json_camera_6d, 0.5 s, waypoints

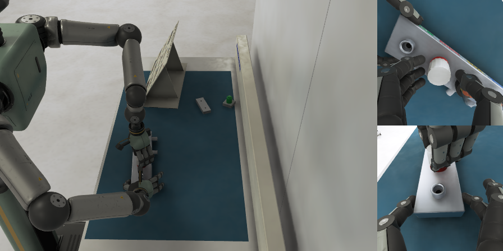R -184 219 1519, -7 -19 98, 100 -8 6, 73, tips 0 -48 145, 23 78 145, 0 42 146, -23 78 145. L -194 130 1556, 1 75 67, -58 -54 61, 52, tips 0 36 145, 23 -33 146, 0 -34 147, -23 -33 147. Base. Camera 2095, -1 -75 -66
{"right": {"position": [-0.184, 0.219, 1.519], "rotation": [-0.062, -0.978, -0.200, 0.995, -0.076, 0.060], "gripper": 0.073, "thumb": [0.000, -0.048, 0.145], "index": [0.023, 0.078, 0.145], "middle": [0.000, 0.042, 0.146], "ring": [-0.023, 0.078, 0.145]}, "left": {"position": [-0.194, 0.130, 1.556], "rotation": [-0.814, 0.389, -0.430, -0.580, -0.539, 0.610], "gripper": 0.052, "thumb": [0.000, 0.036, 0.145], "index": [0.023, -0.033, 0.146], "middle": [0.000, -0.034, 0.147], "ring": [-0.023, -0.033, 0.147]}, "base": [0.000, 0.000, 0.000]}

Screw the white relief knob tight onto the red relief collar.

{"right": {"position": [-0.184, 0.219, 1.518], "rotation": [-0.064, -0.978, -0.199, 0.995, -0.078, 0.061], "gripper": 0.058, "thumb": [0.000, -0.013, 0.138], "index": [0.023, 0.079, 0.145], "middle": [0.000, -0.010, 0.126], "ring": [-0.023, 0.079, 0.145]}, "left": {"position": [-0.194, 0.130, 1.557], "rotation": [-0.813, 0.391, -0.432, -0.582, -0.538, 0.609], "gripper": 0.030, "thumb": [0.000, 0.023, 0.145], "index": [0.023, -0.022, 0.146], "middle": [0.000, -0.021, 0.147], "ring": [-0.023, -0.022, 0.147]}, "base": [0.000, 0.000, 0.000]}
